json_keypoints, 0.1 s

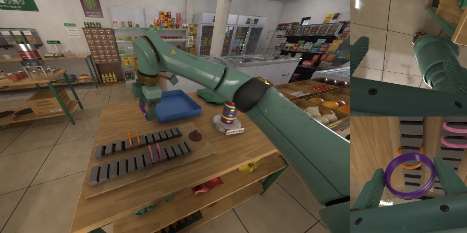R 613 -53 192, 21 16 -97, -95 -21 -24, 70. L 433 378 230, -1 0 -100, 0 -100 0, 110. Base. Head -20 34. Camera 219 -30 421, 78 -28 -56, -34 -94 0
{"right": {"points": [587.8, -72.3, 307.4, 655.6, -43.8, 202.4, 569.9, -62.5, 180.8]}, "left": {"points": [434.0, 378.9, 349.6, 433.1, 313.5, 229.8, 433.0, 443.5, 229.4]}, "base": [0.0, 0.0, 0.000], "head": [-0.343, 0.591]}

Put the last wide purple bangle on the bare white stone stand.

{"right": {"points": [581.6, -116.3, 325.4, 646.9, -96.1, 218.8, 571.9, -117.9, 199.2]}, "left": {"points": [433.9, 378.9, 349.7, 433.0, 313.6, 229.8, 433.0, 443.6, 229.5]}, "base": [-0.1, 0.0, 0.000]}
